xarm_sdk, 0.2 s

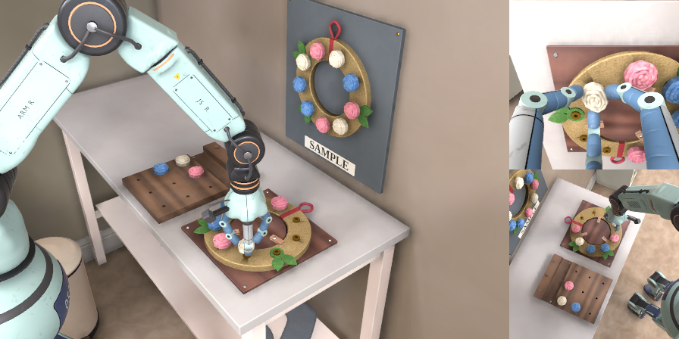R 452 -32 43, 0 0 -100, 17 99 0, 33, tips 0 -24 146, 21 12 146, -22 12 145. Base. Camera 253 -860 790, 22 81 -55, 96 -27 -2
arm.set_servo_cartesian([452.4, -32.4, 43.3, 180.0, -0.1, 170.1])
arm.set_gripper_position(195)
arm.move_thumb(0.0, -24.0, 145.7)
arm.move_index(20.5, 12.1, 146.1)
arm.move_middle(-21.8, 12.3, 145.3)
base.move(0.0, 0.0, 0.0)

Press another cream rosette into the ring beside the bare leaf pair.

arm.set_servo_cartesian([452.3, -32.6, 35.8, 180.0, -0.1, 170.1])
arm.set_gripper_position(105)
arm.move_thumb(0.0, -18.9, 143.7)
arm.move_index(15.4, 8.0, 144.0)
arm.move_middle(-17.3, 9.1, 143.4)
base.move(0.0, 0.1, 0.0)
